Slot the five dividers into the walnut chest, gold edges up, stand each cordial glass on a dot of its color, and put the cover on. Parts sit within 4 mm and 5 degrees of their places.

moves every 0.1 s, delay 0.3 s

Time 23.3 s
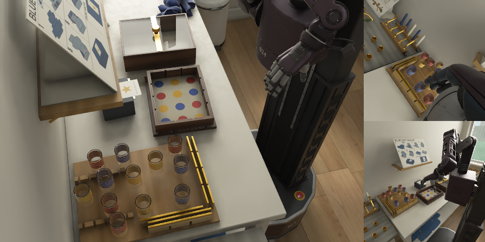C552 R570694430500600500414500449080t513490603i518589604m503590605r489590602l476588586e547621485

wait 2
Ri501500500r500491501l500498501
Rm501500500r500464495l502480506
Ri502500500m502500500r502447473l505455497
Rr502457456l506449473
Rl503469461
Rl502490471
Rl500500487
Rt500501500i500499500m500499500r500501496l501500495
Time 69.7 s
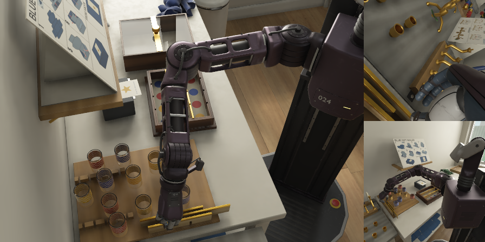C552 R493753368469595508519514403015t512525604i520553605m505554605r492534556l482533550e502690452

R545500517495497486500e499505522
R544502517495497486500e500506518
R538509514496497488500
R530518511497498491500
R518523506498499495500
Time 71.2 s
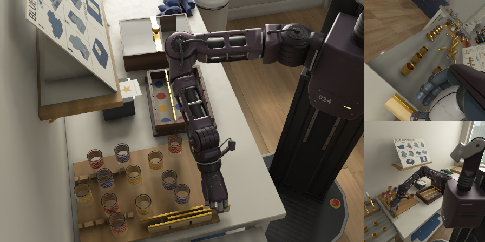C552 R527763380502600493526493404015t512525604i520553605m505554605r492534556l482533550e502696464

hold
hold
hold
Rt501506500i498494499m499497501
hold
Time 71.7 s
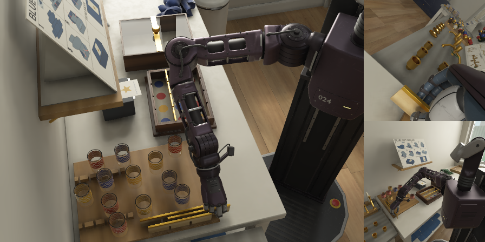C552 R527768380502600493526493404015t512525604i520553605m505554605r492534556l482533550e502698463

Rt501507499i499494498m499497500
Rt501507499i499494498m499496500
Rt501506499i500494498m499496500
Rt501509498i499494497m500496499
Rt500510497
Rt500512496m500497499
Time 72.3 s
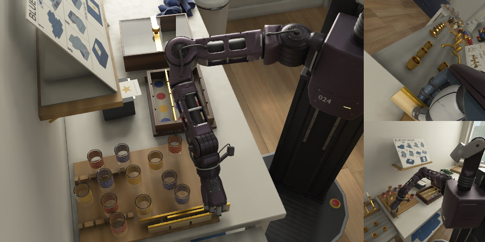C552 R527768380502600493526493404003t513532605i518546604m503548606r492534556l482533550e502698463

Rt501513496i500494498m500496499
Rt501513495m500495498
Rt501513495m500494497
hold
R501498500
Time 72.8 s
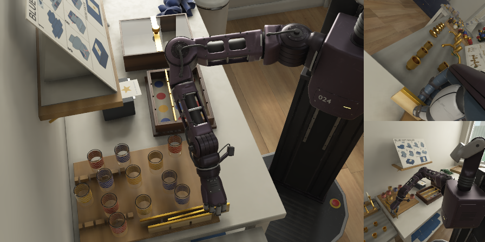C552 R527768380502600493526493404001t513534604i518547604m503548606r492534556l482533550e502698463

R501489500
R501479500
R501473500
R502472500
R502473500e499487506
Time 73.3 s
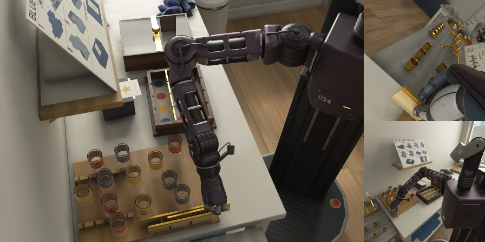C552 R526763380502600493526493404000t513534604i518547604m503547606r492534556l482533550e502696464

R501475499
R501485499
hold
hold
hold
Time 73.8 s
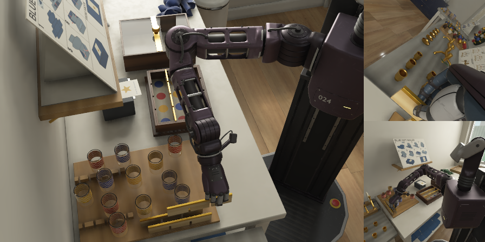C552 R527751380502600493526493404000t513534604i518547604m503547606r492534556l482533550e502691467

hold
R500488509
R498478521
R496482537501501501500
R495493549
R494498555501501501500
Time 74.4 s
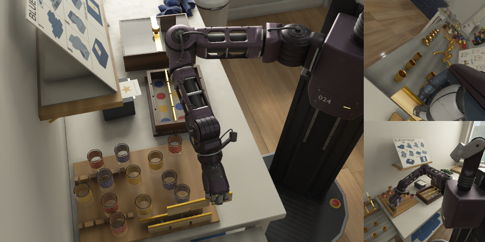C552 R526748382502600493526493404000t513534604i518547604m503547606r492534556l482533550e502690472

R494500555502501501500
R494500555502501501500
R494500555502501501500
R494500555502501501500e538505554
R494500555502501501500e543507551
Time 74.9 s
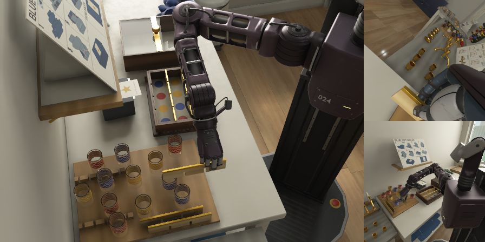C552 R523745409500600495524495403000t513534604i518547604m503547606r492534556l482533550e512691501

R494500555502501501500
R493501556502501501500
R493501556502501501500
R493500556502501501500e548505527
R492500554502501501500
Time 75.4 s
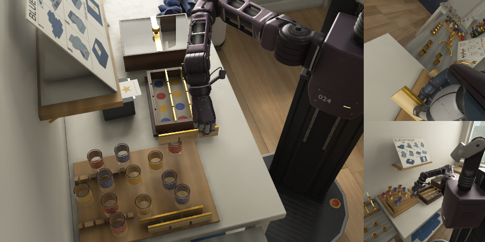C552 R519745439498600497522497403000t513534604i518547604m503547606r492534556l482533550e534693527

R492501554502501501500
R494508548502501501500
R495516538502501500500
R496522522
R498523508
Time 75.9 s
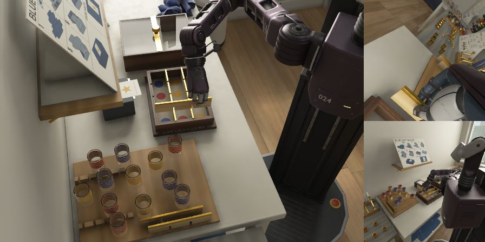C552 R515745468496600499520500402000t513534604i518547604m503547606r492534556l482533550e558694538

R500514501
R501505499501500501500
R501500499
hold
hold
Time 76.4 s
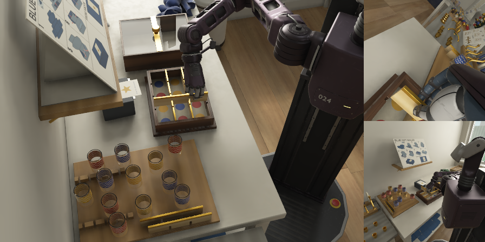C552 R514754477496600500520501402000t513534604i518547604m503547606r492534556l482533550e560697538

hold
R500500498
R499500497
hold
hold
hold
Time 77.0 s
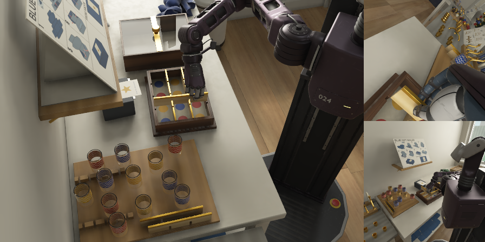C552 R514755476496600500519501402000t513534604i518547604m503547606r492534556l482533550e560697538

R501500500
R502501500499500500500e500497500
R502505500e499496500
R501509499e496496499
R500508499e496497499
R500504500e498495500
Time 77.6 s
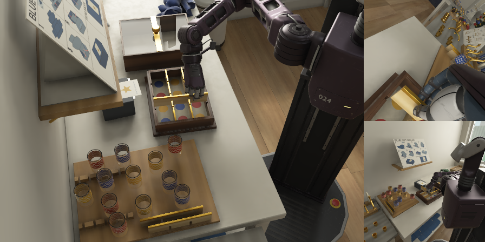C552 R514755477496600499520500402000t513534604i518547604m503547606r492534556l482533550e560696538

R500502499
R501501498
R501501497
hold
R502501499e499497500
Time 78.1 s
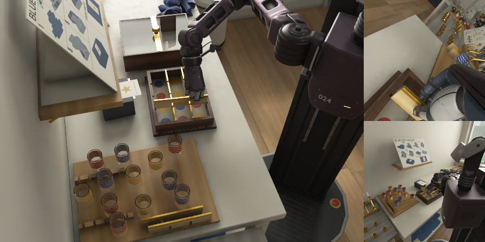C552 R514758477496600499519500402000t513534604i518547604m503547606r492534556l482533550e558694538

R502501500e499495500
R501501500e498493500
R500500500500500499500e494493498
R500500499
R500500498500500499500
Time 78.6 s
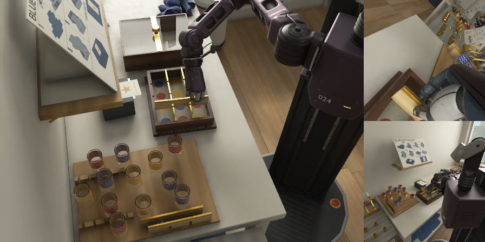C552 R515759477496600499519500402000t513534604i518547604m503547606r492534556l482533550e558692538

R501501497
R501501497
R500505498501500499500
R499508500
R499507500
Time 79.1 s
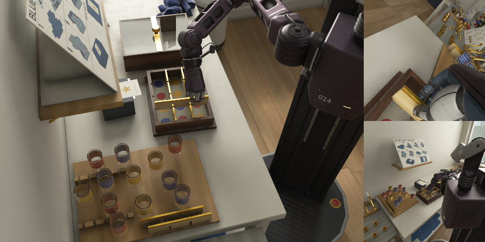C552 R515759476497600499520500402000t513534604i518547604m503547606r492534556l482533550e556691537

R500505500
R500503498
R500504498
R500508498
R500511499
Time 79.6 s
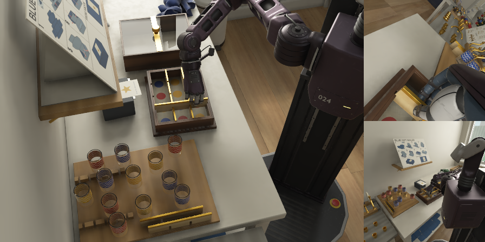C552 R515762477498600500520500402000t513534604i518547604m503547606r492534556l482533550e555692537

R500510499
R500507499
R500504499
hold
R499502499t499504498m501498499
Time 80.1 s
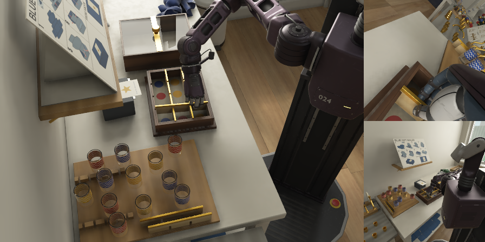C552 R515767477498600500520500402000t513534604i518547604m503547606r492534556l482533550e554694536

Rt499506497m501497499
Rt499505498i500495498
Rt500503500i500499500m500499500
Rt501500500i500502500m499501500
Rt500498500i500504500m499504500
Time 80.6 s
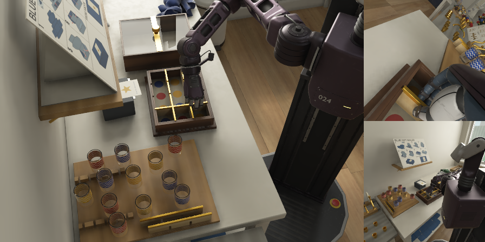C552 R514767476498600500520500402001t513533604i518547604m503547606r492534556l482533550e553694536

R501497499t500496499i500505500m499505499
R501485499m499504500
R500472497t500495500i500502501m501503500
R499464490i501500501m502502500
R498464480i501500501m502501500
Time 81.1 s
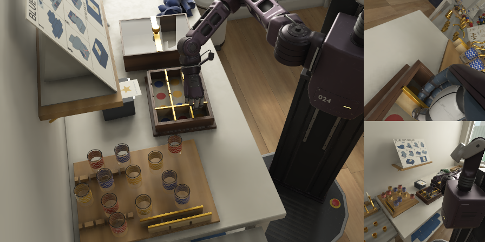C552 R514765477498600500520500402009t513530604i518552604m502552605r492534556l482533550e554693537

R496476464501500499500m502500500
R495491451501499499500
R493498444501499500500
R493499443501499501500
R495500444501499501500i501501500e454503467
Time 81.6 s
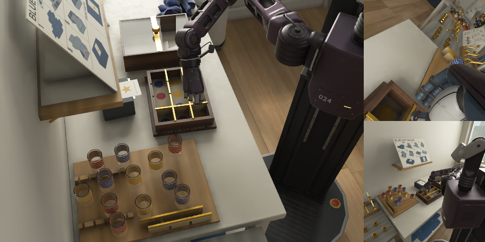C552 R513751463499600501520502402014t513526604i519552605m505553606r492534556l482533550e545686533

R495500444501499500500e456507462
R494499444501499500500e458508458
R493500445501499501500
R494499444501499501500
R494500444502499501500
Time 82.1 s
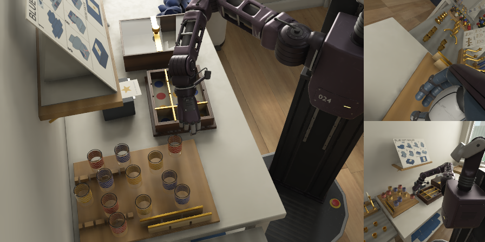C552 R509751434499600504522504403014t513526604i520553605m505553606r492534556l482533550e521688514

R494500444
R494500445501499501500
R494499446501499501500
R493499445501499501500
R493500445501499501500e492503445
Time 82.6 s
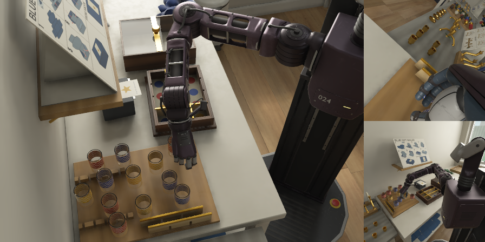C552 R505751404498600507524507403014t513526604i520553605m505553606r492534556l482533550e505692487

R494501447501499501500e496500444
R494506452501499501500
R495513459
R497521475500500501500
R499525490
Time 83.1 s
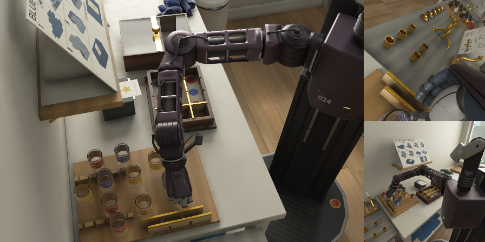C552 R501752376498599510526510404014t513526604i520553605m505553606r492534556l482533550e502694458

R500517499
R500506501
hold
hold
hold
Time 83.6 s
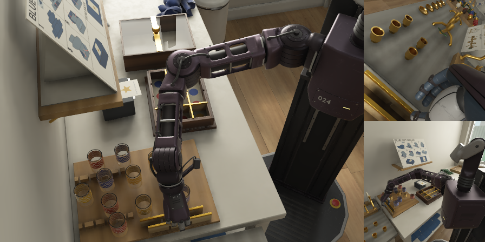C552 R500761369498599510526511404014t513526604i520553605m505553606r492534556l482533550e503699450

hold
R501499501
R502498502
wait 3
R501505500
R501510501
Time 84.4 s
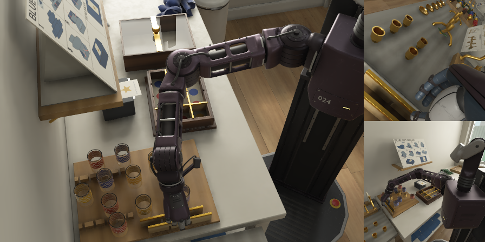C552 R501761370497599510526510404014t513526604i520553605m505553606r492534556l482533550e503698450

R502510501
R502508500
R501506500
R501506500
R501506500
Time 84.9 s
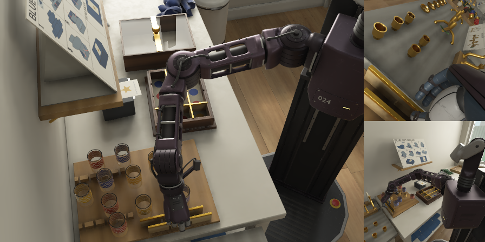C552 R501765370497599510526511404014t513526604i520553605m505553606r492534556l482533550e503700450

R501505500
hold
R501500501
hold
hold
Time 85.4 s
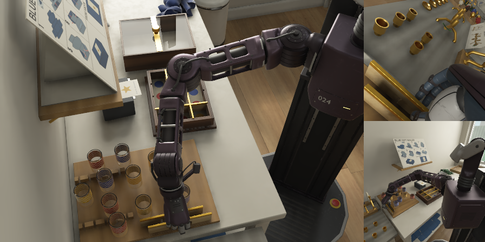C552 R500768370497599510526510404014t513526604i520553605m505553606r492534556l482533550e504702449

Rt500504500i498497500m499496500
Rt500506500i498494498m499497500
Rt500506500i498494498m499497500
Rt501507499i499494498m499496500
Ri499495499
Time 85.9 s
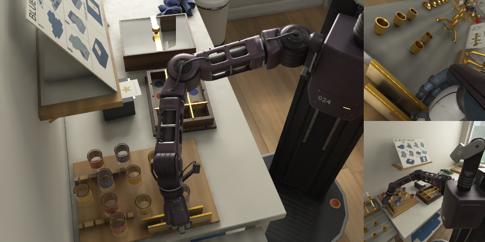C552 R500768370497599510526510404009t513529604i519551605m504550606r492534556l482533550e504702449

Rt501508499m500497500
Rt501510497i500495498m500497499
Rt501512496m500496498
Rt500512496m500495498
Rt500512495m500494497
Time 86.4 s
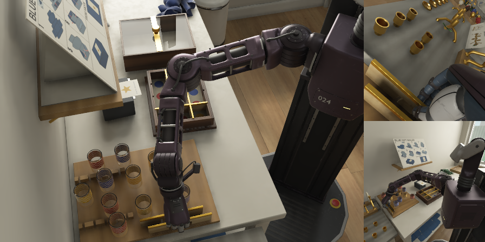C552 R500768370497599510526510404001t513533605i518547604m504547606r492534556l482533550e504702449

Rt500513495
hold
R502498500
R502491500
R501483500
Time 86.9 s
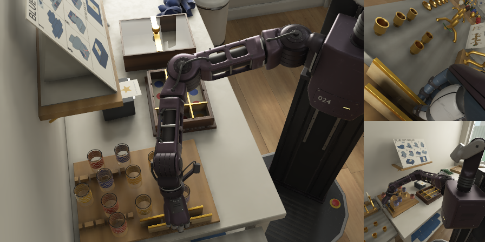C552 R500768370497599510526510404000t513534604i518548604m503547606r492534556l482533550e504702449

R501479500
R501477500
R501478500
R501481501
R501489500
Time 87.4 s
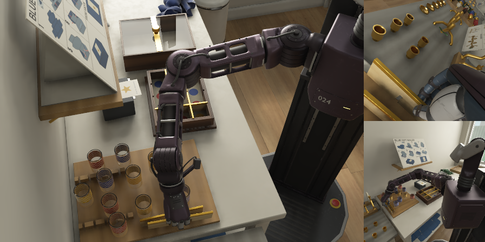C552 R501760370497599510526510404000t513534604i518548604m503547606r492534556l482533550e503698451

R501496500e500496500
Re500496499
hold
hold
R501484504
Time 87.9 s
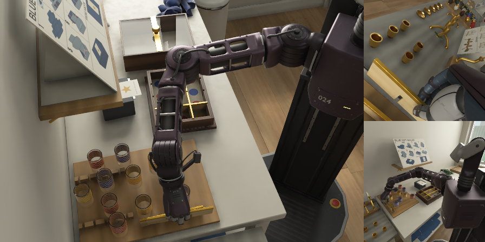C552 R500755370497599510526510404000t513534604i518548604m503547606r492534556l482533550e503696451

R501470510
R501472527
R501484544499500500500
R500493554
R499498558
